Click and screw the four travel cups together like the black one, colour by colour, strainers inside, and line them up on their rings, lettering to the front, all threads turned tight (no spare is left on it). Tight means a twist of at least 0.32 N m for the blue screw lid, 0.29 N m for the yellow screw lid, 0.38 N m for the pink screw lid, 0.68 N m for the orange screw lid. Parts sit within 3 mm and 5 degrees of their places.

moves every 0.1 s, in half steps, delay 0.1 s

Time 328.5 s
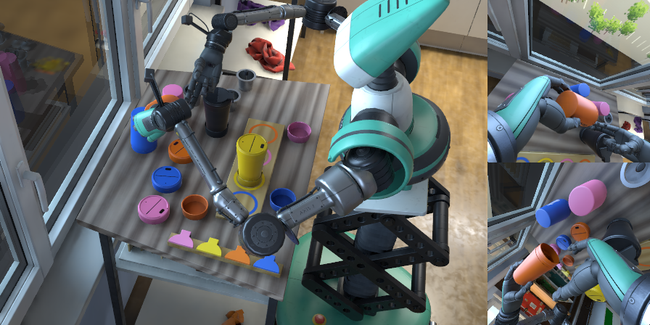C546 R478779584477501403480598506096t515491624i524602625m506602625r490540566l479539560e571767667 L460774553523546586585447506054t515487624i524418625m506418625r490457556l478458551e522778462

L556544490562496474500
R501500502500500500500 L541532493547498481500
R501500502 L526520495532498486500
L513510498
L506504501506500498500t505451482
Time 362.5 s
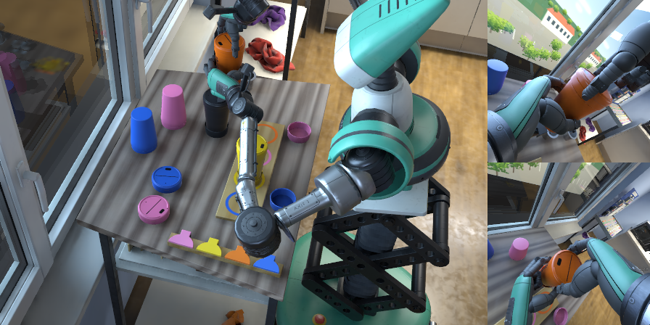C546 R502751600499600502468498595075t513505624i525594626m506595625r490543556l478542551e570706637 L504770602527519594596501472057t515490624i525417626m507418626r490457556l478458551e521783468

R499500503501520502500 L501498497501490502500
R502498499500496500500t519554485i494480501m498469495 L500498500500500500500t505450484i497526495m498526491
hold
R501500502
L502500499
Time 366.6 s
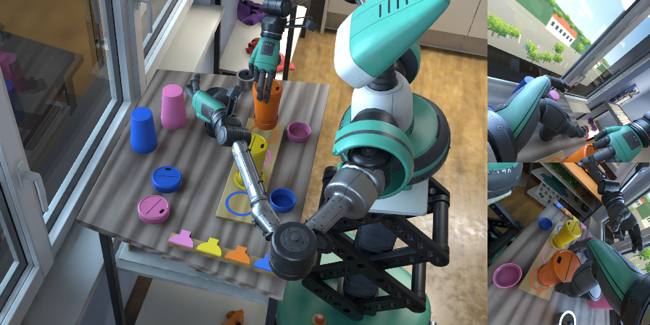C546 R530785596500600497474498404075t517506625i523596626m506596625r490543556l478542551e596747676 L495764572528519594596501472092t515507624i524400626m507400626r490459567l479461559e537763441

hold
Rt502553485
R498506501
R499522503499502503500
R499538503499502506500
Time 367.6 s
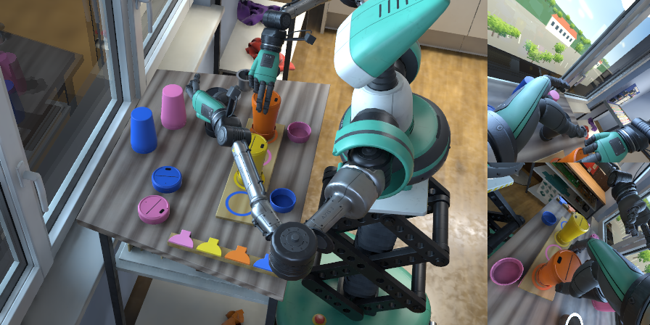C546 R530796596497600497474497403075t516506625i523596626m505596625r490543556l478542551e598751677 L495764572528519594596501472092t515507624i524400626m507400626r490459567l479461559e537763441

Rt500531496i499488501m501481498
R500500500t500503500i500499500m500498500
R500500500t500499500i500501500m500501500
Rt500499499i500501500m500501500
Rt500499500i500502501m500502501
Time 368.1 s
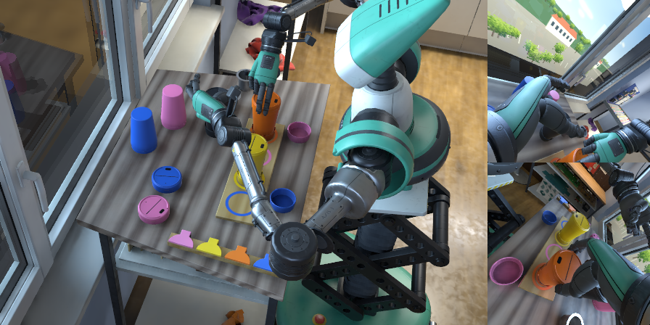C546 R530796596497600497474497403079t516504624i523598626m505598625r490543556l478542551e598751677 L495764572528519594596501472092t515507624i524400626m507400626r490459567l479461559e537763441

Rt500498499i500502500m500502500
Rt500494499i500506499m500508500r500499502l500499501
Rt499487499m501507500r500498506l501498505
R500490500t499487500r500499505l500499503
R500468500t499493501r500499503l501498505
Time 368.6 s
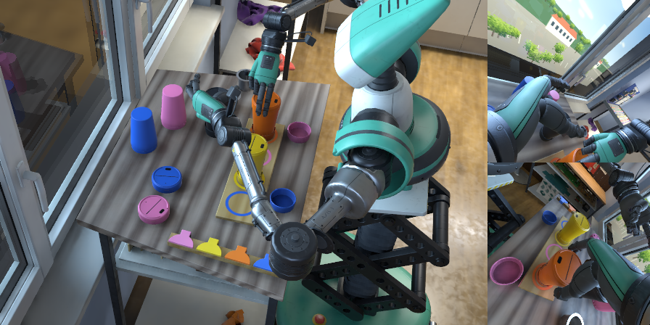C546 R531796596497600497474497403096t516494623i524605625m505606626r490541559l478540554e598751677 L495764572528519594596501472092t515507624i524400626m507400626r490459567l479461559e537763441

R488456503500504500500t499508501i500494501m501495500r500499506l500499505
R458460508500510500500t500509501i500489501m500489500r500499505e472478494
R428472514501516497500t500506501i500494501m500489500e455476489
R405490519501520497500i500496500m500496500e444478484
R396502520502522499500i500498500m500497500e440484482
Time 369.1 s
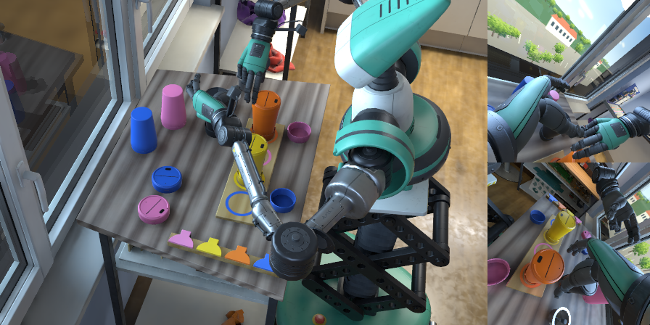C546 R520787598498600498466497406084t515497625i523597626m506596626r490540566l478539560e593747676 L495764572528519594596501472092t515507624i524400626m507400626r490459567l479461559e537763441

R393506522500522500500t500499499e441484479
R393508522500524500500t500499499
R393510522503524501500t500502500
R394512521503524501500t500508501i500496500m500495500r500500499l501500499
R394514521501524502500t500501500i500500499m500500499r500500501l501500500
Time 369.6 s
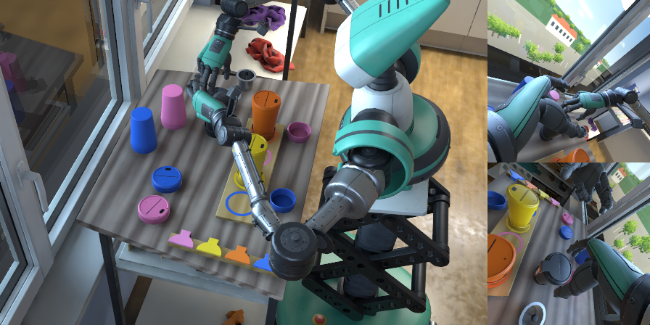C546 R492790603500600499448499415081t515498625i523594626m506594626r490540566l478539560e577744669 L495764572528519594596501472092t515507624i524400626m507400626r490459567l479461559e537763441

R393516522501524502500t500506500i500498500m500497499r500500499e438498459
R395516523502522499500t500498499i500503500m500503500r500500501e435496452
R408514519503520501500
R429512515501516502500
R454508511501510502500
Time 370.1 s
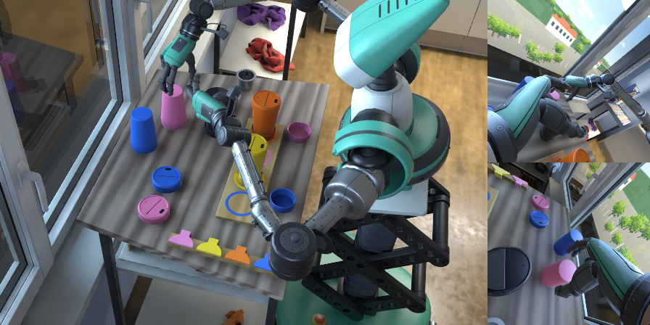C546 R466794608501600500432500426079t515500625i523594626m506594625r490540566l479539560e561744658 L495764572528519594596501472092t515507624i524400626m507400626r490459567l479461559e537764441

R480502506
R496502501501502502500
hold
hold
hold
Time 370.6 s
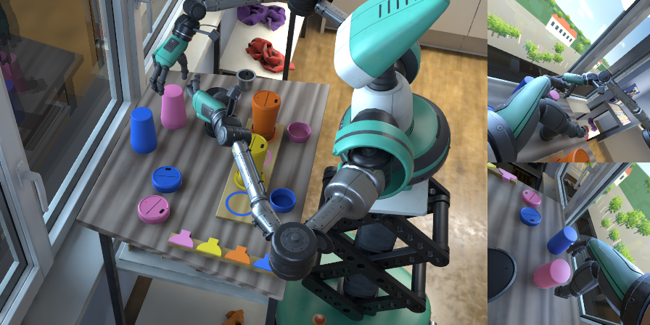C546 R462794609500600500430500429080t515500624i523594626m506594625r490540566l479539560e557745654 L495764572528519594596501472092t515507624i524400626m507400626r490459567l479461559e537763441

R503512501
R503528501
R503540501
R500542500t500503500i500498500m500497500
R500540500t500509500i500493500m500492500
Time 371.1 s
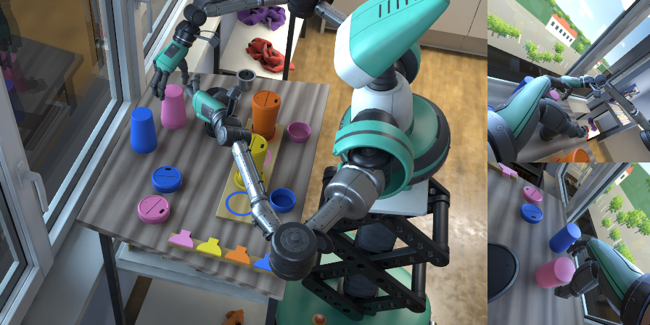C546 R462800609500600500430500429080t515500624i523594626m506594625r490540566l479539560e557748655 L495764572528519594596501472092t515507624i524400626m507400626r490459567l479461559e537763441

R500532500t500512500i500489500m500488500e500508500
R502518499t500512500i500489500m500488500
R502504499t500511500i500489500m500488500
Rt500498500m500501500
R501500502t501521498i500492500m500491498r500500498l500500499
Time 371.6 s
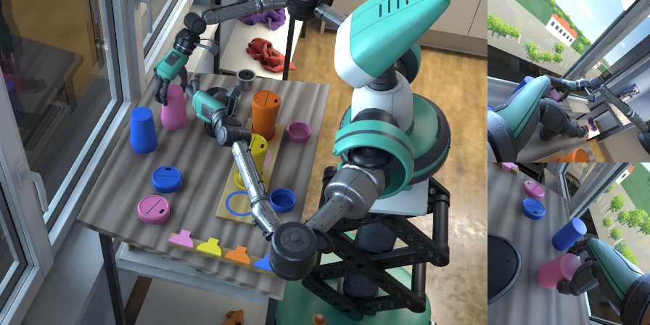C546 R462806609500600500430500429058t515510625i524582626m506582626r490540566l479539560e557750655 L495764572528519594596501472092t515507624i524400626m507400626r490459567l479461559e537763441

Rt503544488i499482497m500481494r500500497l500500497
R501496502498500501500t506559477i498474494m499472491
R503480501498502501500i497472493r500500497
R506456501494506502500t507557475i497469492m499469489r500500497l501501498
R519426504484518501500m500468489l501501498
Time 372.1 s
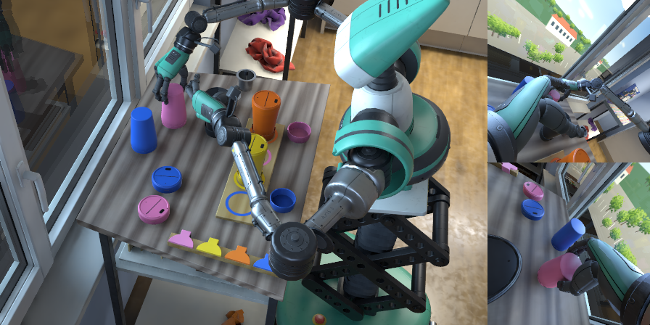C546 R463802609499600498429498430054t515513625i524582626m505582625r490540562l479539556e558749656 L495764572528519594596501472092t515507624i524400626m507400626r490459567l479461559e537763441

R533408507474528500500r500500497l501501498e551468538
R541398512467534500500m499469489r500500497l500500498e564468544
R543400510464536500500t505555477i496470493m499470490l500500498e568474542
R543400510464536500500t505552480i496472494m499472491r500501497l500500498e570482538
R546404508463538498500t505549482i497473495m500473492l500501498e574480533
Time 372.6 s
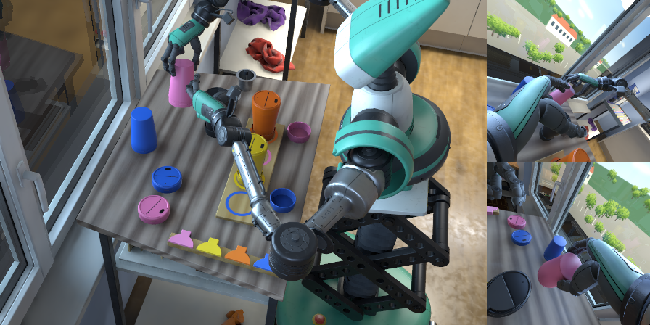C546 R472777611494595471412482457054t515513625i524582626m506582625r490540558l479540553e574742667 L495764572528519594596501472092t515507624i524400626m507400626r490459567l479461559e537763441

R553426511458542494500t504548483i498474495m499474492e577494534
R561456513449546488500t504547484i498475495r499501499l500501499e588512536
R563484516443548482500l500501499e591526534
R565506515441544476500r500501499e587534527
R564524513441540472500r500502499e582540520
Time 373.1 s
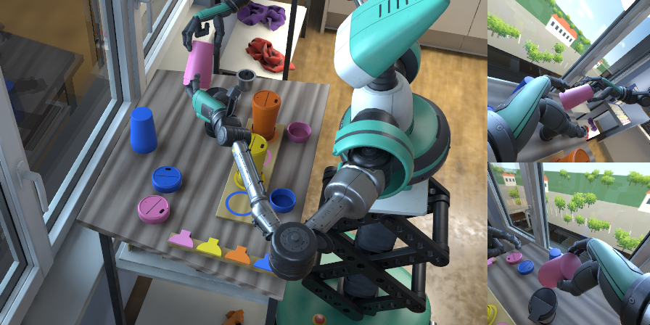C546 R487766613486575436401485504054t516513625i524582626m505582625r490542557l478542551e597745676 L495764572528519594596501472092t515507624i524400626m507400626r490459567l479461559e537763441

R563530512440536470500t504548483i498474495e581542514
R563534512438534467500t504549482i498473494m501473492
R564536511437530462500 L501500502501500497500t500502500i500498500m500498500
R564536511439524461500t504550481 L506508506498496487500
R563536509438518459500 L515516512496494472500
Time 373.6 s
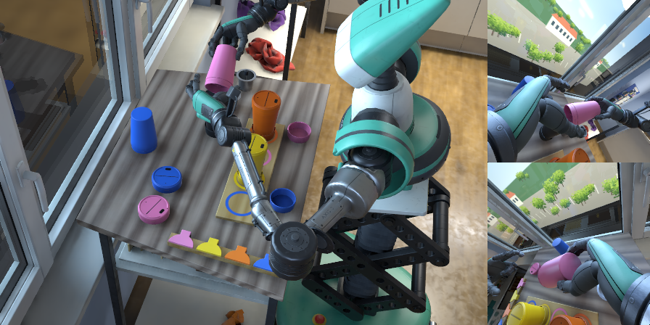C546 R502773615481541411407522530054t515513624i525582626m507582625r490543556l478542551e613754678 L495764572528518594596499472094t515508624i524398626m507399626r490459567l479461559e537763441

R560534508439514461500t505549482 L525526520494492451500
R555530507445512464500t505548483i497475495 L532536527494490435500
R544522505457508471500t505547484i496476495m499474492e543528486 L537542531493488426500
R528516503471504481500 L541544533492490422500
R514508503485500491500t506546485m499475493 L538544533491492424500e471508533
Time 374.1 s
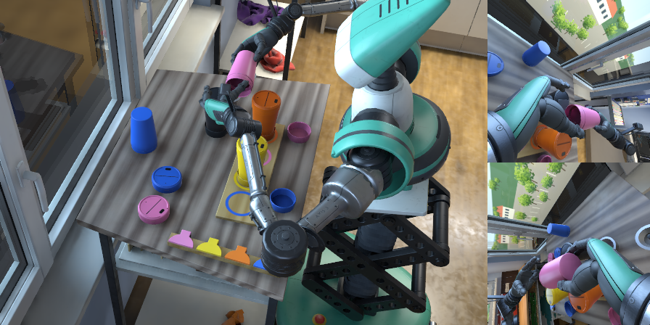C546 R516779617476503403424562520054t515513624i524581625m507582625r490543556l478542551e630763676 L503772579527509596584450481096t515509624i524398626m507398626r490459567l479461559e533767446

L534540530492494429500e473502532
L526532521495496444500
Rt505547484m499474493 L519522514497498462500
Rt504549483i498475495m499474492 L510508508498498482500
R501498497t504550482i498474495m500473492 L504502502
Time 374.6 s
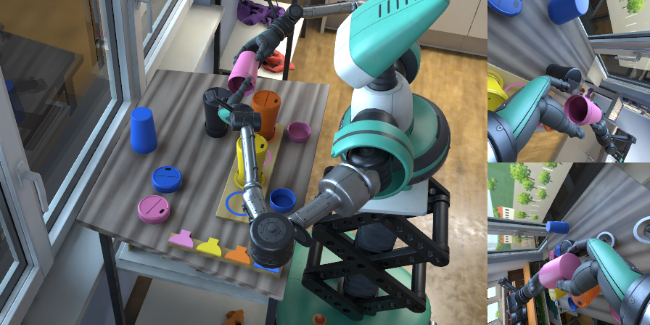C546 R516780618476499403425564518054t516513625i523582625m506582625r490543556l478542551e631765675 L510780585524500597549414487096t515509624i524398626m507398626r490459567l479461559e527769452

hold
hold
L506502513502498499500
L512504526506496498500
L514504536
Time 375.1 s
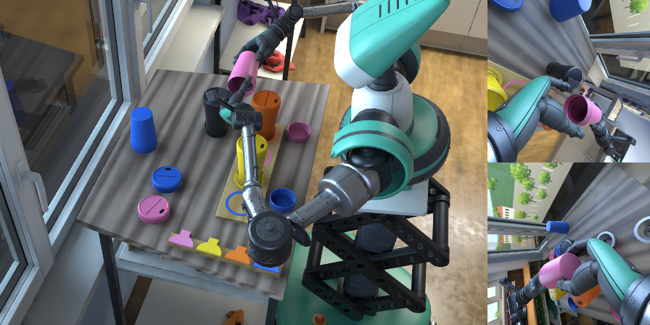C546 R517780617476500403425564518054t516513625i524581626m507582625r490543556l478542551e631764675 L510781586523499597549414488096t515509624i524398626m507398626r490459567l479461559e526770453

Rt504549483i497475495m499474492 L512500537502498499500t500496501m500502500
L510498537t500490501i500506500m500508500
L508498531t500487501i500510500m500511500
Lt500489500i500510500m500511500
Rt502538490i498481497m500480495 L503498505t500492499i500509499m500512500
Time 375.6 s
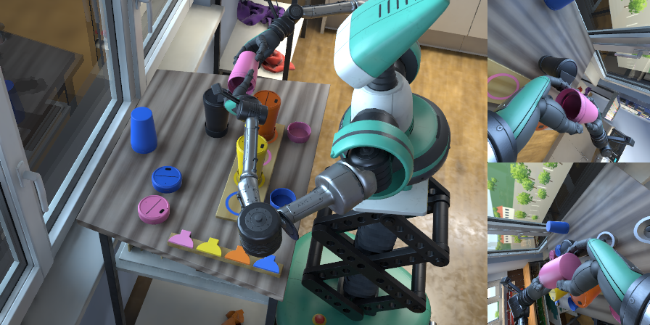C546 R516780618476500403425564518054t516513625i524581626m506582625r490543556l478542551e631764675 L513781595522497597548414487076t515498625i524406626m507407626r490459567l479461559e521773462

R501498502t500513499i499493500m500493499 Lt500491500i500510500m500512500
Rt500499500i500501500m500501500 Lt500504500i500504500m500499500
Rt500499500i500502500 Lt501478499i499507501m499509499r500500498l500500499
R501500502t500499500i500503500m500502500 L499500498t503454491i498517499m499519496r500500497l500500498
Ri500502500m500502500 Lt505438480i498527497m499529492l501500497
